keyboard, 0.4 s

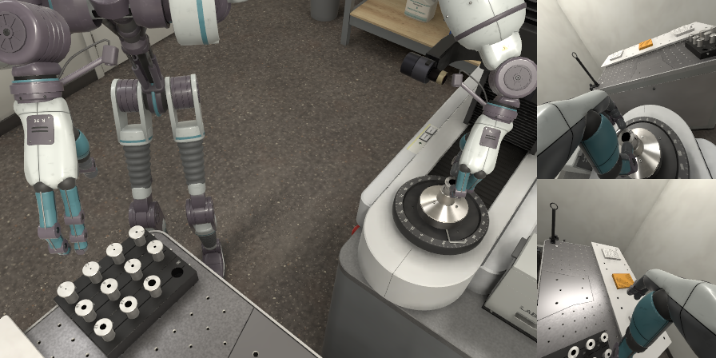R -293 568 439, 0 100 0, 8 0 -100, 119, tips 21 -14 152, 30 130 154, 6 130 155. L 403 813 678, -12 99 5, 28 -2 96, 16, tips 25 -33 134, 26 -81 136, 9 -56 79. Camera 954, -1 76 65, 100 1 0

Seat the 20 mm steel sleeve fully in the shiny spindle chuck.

L> d1 f17 x15
